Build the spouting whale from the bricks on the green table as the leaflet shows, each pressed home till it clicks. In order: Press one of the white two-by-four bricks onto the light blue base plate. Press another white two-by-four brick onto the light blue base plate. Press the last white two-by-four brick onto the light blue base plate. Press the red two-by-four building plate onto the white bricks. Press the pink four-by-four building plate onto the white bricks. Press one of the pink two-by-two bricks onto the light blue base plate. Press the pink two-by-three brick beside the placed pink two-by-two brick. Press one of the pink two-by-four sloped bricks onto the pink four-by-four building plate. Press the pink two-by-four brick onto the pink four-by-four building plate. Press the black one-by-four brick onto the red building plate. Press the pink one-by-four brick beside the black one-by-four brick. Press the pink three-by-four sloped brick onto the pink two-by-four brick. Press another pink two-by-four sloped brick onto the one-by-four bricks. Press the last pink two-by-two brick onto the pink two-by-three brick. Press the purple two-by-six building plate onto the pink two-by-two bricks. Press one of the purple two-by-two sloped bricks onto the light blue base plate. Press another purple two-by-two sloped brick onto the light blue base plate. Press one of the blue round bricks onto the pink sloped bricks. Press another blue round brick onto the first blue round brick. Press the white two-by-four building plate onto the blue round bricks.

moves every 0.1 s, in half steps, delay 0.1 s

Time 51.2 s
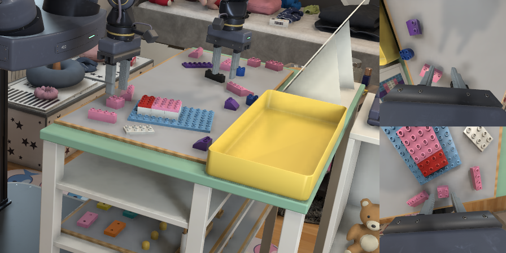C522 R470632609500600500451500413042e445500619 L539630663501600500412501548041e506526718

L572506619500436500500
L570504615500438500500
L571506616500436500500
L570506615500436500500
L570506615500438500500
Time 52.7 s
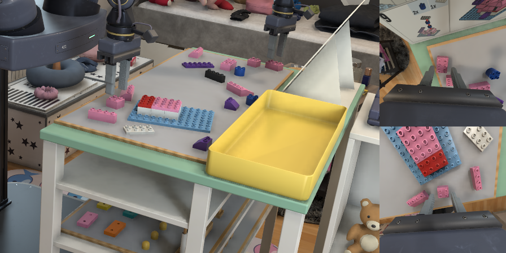C522 R470632609500600500451500413042e445500618 L582632733500600500434500424041e512545743

hold
R500512503
R502524501
R502532501
R500532503
R499526504
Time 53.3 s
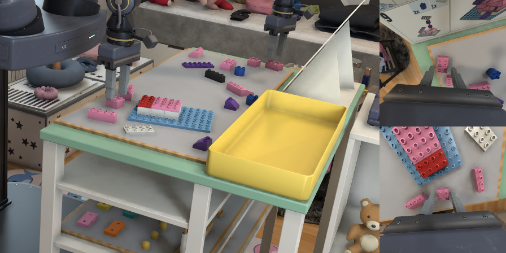C522 R471636609500600500451500413042e448502618 L582632733500600500434500425041e512545743

R499518504500500500460
R500510503500500500460
R499504502500500500460
hold
R499500504500500500465
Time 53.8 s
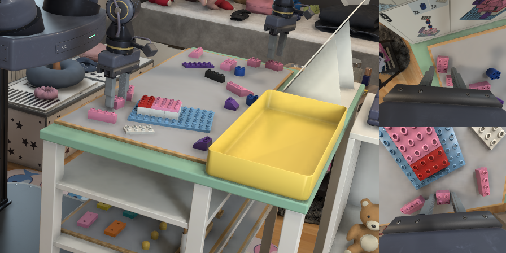C522 R471640609500600500451500413035e451505617 L582632733500600500434500425041e512545743

hold
R500498503
R500486503
R500470503
R509452501500498500500
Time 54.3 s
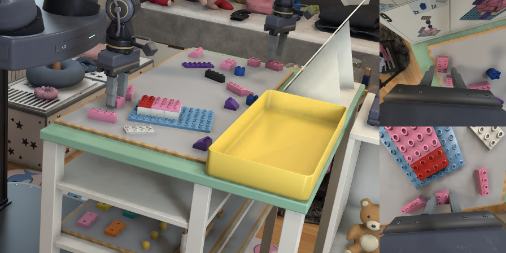C522 R471639609500600500451500413031e450505617 L582632733500600500434500425041e512545743

R521446498500494500500
R544460495500488500500
R563480492499484502500
R588494485499478502500
R603500481500474500500
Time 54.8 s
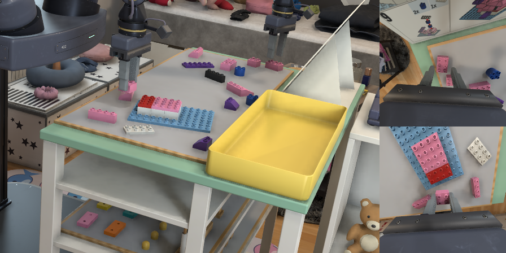C522 R479628607500600500458500409031e445500617 L582631733500600500434500425041e512545743

R611502480501472498500
R609502480501472498500
R596502483498476499500
R578504488498480499500
R555508493500486497500
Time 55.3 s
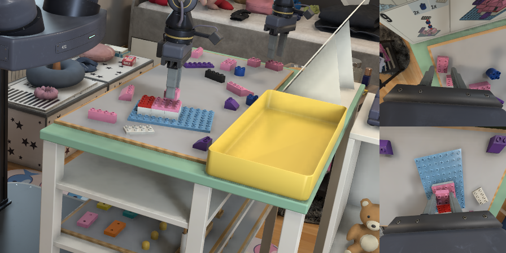C522 R506628602499600500480500402031e455511612 L582632733500600500434500425041e511545743

R531510495501492498500
R514508501500496500500
R505504504
hold
hold
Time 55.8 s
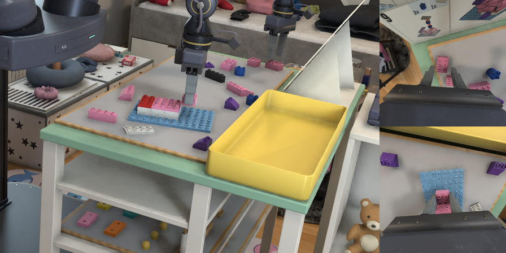C522 R514630600500600500488500401031e460516611 L582632733500600500434500425041e511545743

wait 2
R499514502500498500500
R499526502
R499532502498498499500
R496532502
R495524504
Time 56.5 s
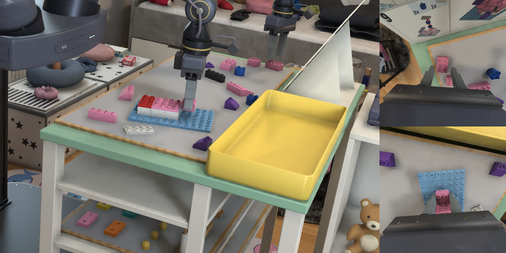C522 R514634600500600500489500401031e461518611 L582632733500600500434500425041e511545743

R495516504
R496508502
R496504499
R498500503
R500502507
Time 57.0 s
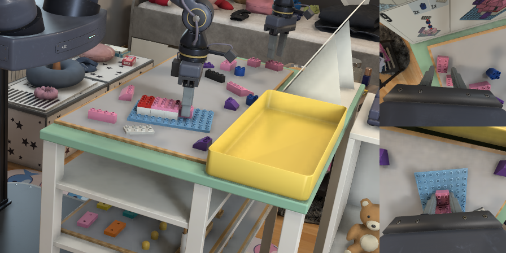C522 R513637600500600500489500401031e462520611 L582632733500600500434500425041e511545743

R500508507
R500514503
R500518503
R499520502
R500510503
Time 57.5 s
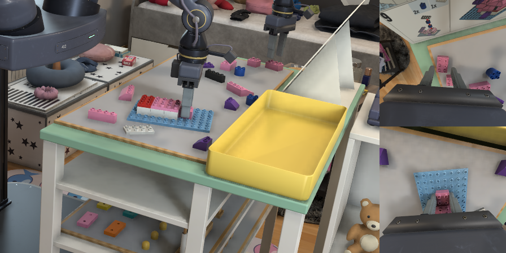C522 R513638600500600499489500401031e463521611 L582631733500600500434500425041e512545743

R502504501
R502502501
hold
hold
hold
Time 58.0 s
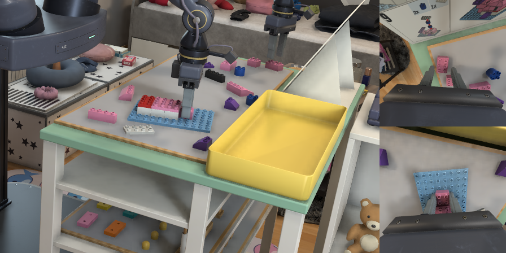C522 R513638600500600500489500401031e463521611 L582632733500600500434500425041e512545743

L504514501
L507528500
L506536502
L503534502
L502528501
R499502502500500500514 L502518501498500499460
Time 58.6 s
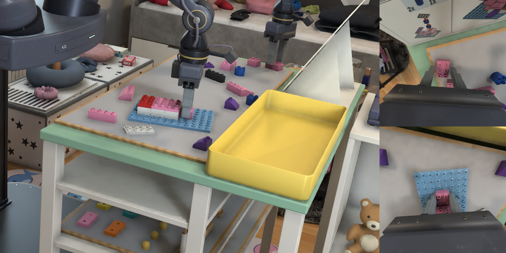C522 R513638600500600500489500401031e463521611 L583637733500600500434500425041e513549742

R499502502500500500507 L503510502498500499460
L503504502500500500460
L502502501500500500465
hold
R499500504
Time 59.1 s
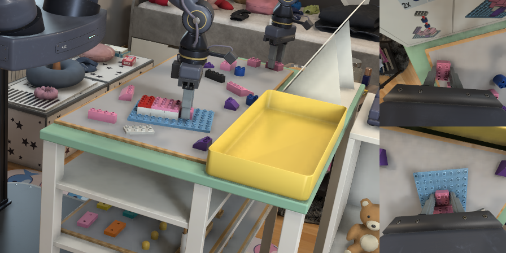C522 R513638600500600500489500401038e463521611 L583640732500600500434500425030e513551742

R499498504 L502500501
R500486503 L500488500
R500470503 L498472493
R497454500500498500500 L488456479500496500500
R491448499500494500536 L478448459500494500500
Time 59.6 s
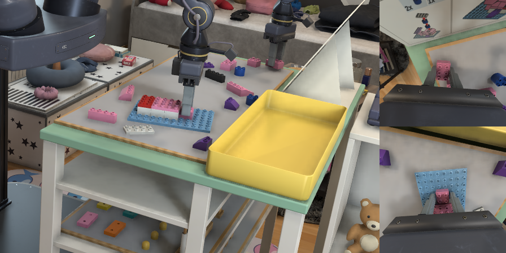C522 R513635600500600500489500401038e462519611 L583637732500600500434500425030e512548742

R477462491500484500500 L467462434500492500500e483430473
R463482480500472500500 L456482411499488502500
R442498465500456500500 L448498398499486502500
R423500456500442500500 L445500393500486500500
R407500447500432500500 L441502390500486500500
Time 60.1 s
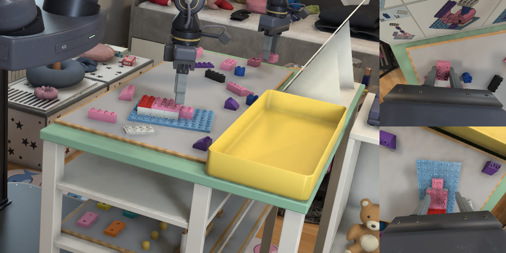C522 R506627595500600500509500400070e453511606 L574629713500600500442500419030e509534737

R398500443500424500500 L441502388499486502500
R396502442499422502500 L440502389499486502500
R395500441499420502500 L441502388500484500500
R396500442500422500500 L441500388500484500500
R402500444500426500500 L441502390499486502500
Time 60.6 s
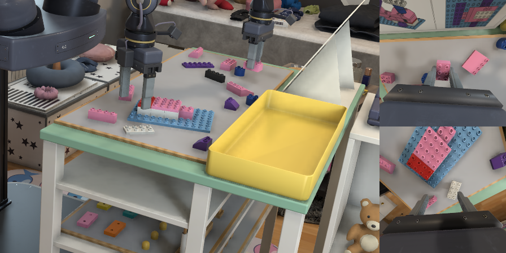C522 R480627580500600500569500427074e435505590 L559629683500600500453501412030e506526722

R412502451499434502500 L439502386499486502500
R431502462499448502500 L442502389500486500500
R452502475499464502500 L442502389498486499500
R471500486500478500500 L442502389498486499500
R485500497500488500500 L441502390499484502500
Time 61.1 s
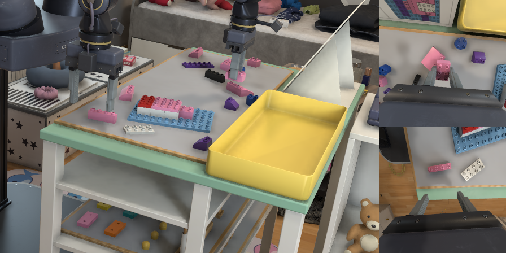C522 R460627567500600500596500471074e419503581 L544629654500600501465501406030e502524703

L439502386499484502500e469522403
L441500390498486499500e467526406
L441500388498486499500
L440500389498486499500
L442502393500486500500
